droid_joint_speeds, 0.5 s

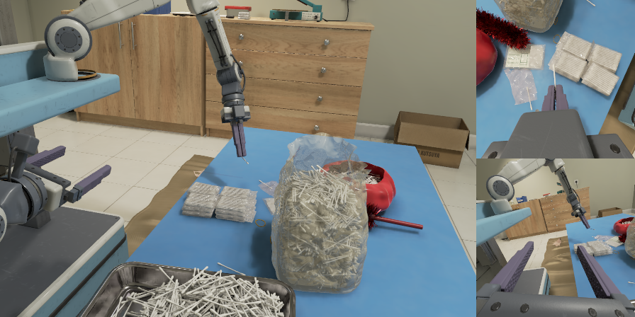R joints 38 60 120 48 86 18, 526 -149 265, -7 99 -7, 95 5 -30, 80. L joints 36 57 101 -122 -39 37, 702 336 123, 30 -44 -84, -82 -57 0, 2. Torso joints 384. Camera 948 -687 543, -22 90 -39, 97 26 4

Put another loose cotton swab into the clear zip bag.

[0.00, 0.00, 0.00, 0.00, 0.00, 0.00, 0.00, 0.26, 0.51, -0.69, -0.17, -0.10, 0.24, 0.94, 0.000]
